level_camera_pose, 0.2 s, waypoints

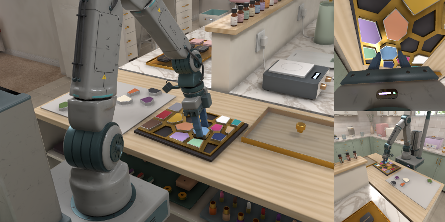R 80 568 931, 19 98 -8, 38 0 93, 48. Camera 609, -3 47 88, 100 5 0
R520642483519598492538500593048

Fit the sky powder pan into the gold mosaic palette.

R520643483519598492538500593038
